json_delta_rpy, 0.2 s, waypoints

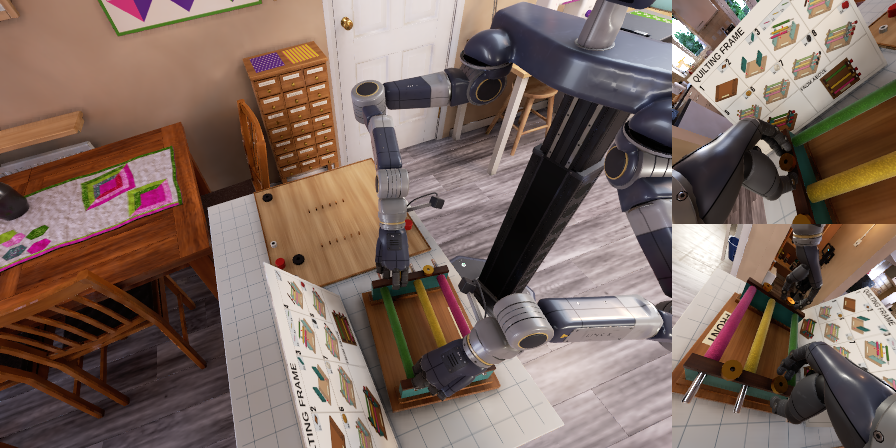R 515 31 981, 0 0 -100, 54 84 -1, 32, tips 15 23 124, 23 71 126, 6 71 125, -10 40 66, -21 39 60. L 593 264 980, 0 0 -100, -98 22 0, 32, tips 15 -23 124, 24 -70 125, 6 -70 125, -10 -40 66, -21 -39 60. Base. Camera 805 379 1715, -25 -60 -76, -87 49 -10

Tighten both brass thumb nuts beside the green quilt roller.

{"right": {"position": {"x": 0.0, "y": 0.5, "z": 0.3}, "rotation": {"roll": 0.2, "pitch": 0.0, "yaw": 18.3}, "grip": 0.33, "thumb": {"thumb_x": 0.0, "thumb_y": 0.1, "thumb_z": 0.0}, "index": {"index_x": 0.0, "index_y": -0.1, "index_z": 0.0}, "middle": {"middle_x": 0.0, "middle_y": 0.1, "middle_z": 0.0}, "ring": {"ring_x": 0.0, "ring_y": 0.1, "ring_z": -0.4}, "little": {"little_x": 0.2, "little_y": -0.1, "little_z": 0.1}}, "left": {"position": {"x": 0.3, "y": -0.4, "z": 0.1}, "rotation": {"roll": 0.3, "pitch": 0.0, "yaw": 18.2}, "thumb": {"thumb_x": 0.3, "thumb_y": 0.4, "thumb_z": 0.0}, "index": {"index_x": 0.0, "index_y": -0.1, "index_z": 0.0}, "middle": {"middle_x": 0.0, "middle_y": 0.3, "middle_z": 0.0}, "ring": {"ring_x": 0.0, "ring_y": -0.7, "ring_z": -0.2}, "little": {"little_x": 0.2, "little_y": 0.0, "little_z": 0.2}}, "base": {"forward": -0.1, "left": -0.1, "turn_left": 0.0}}
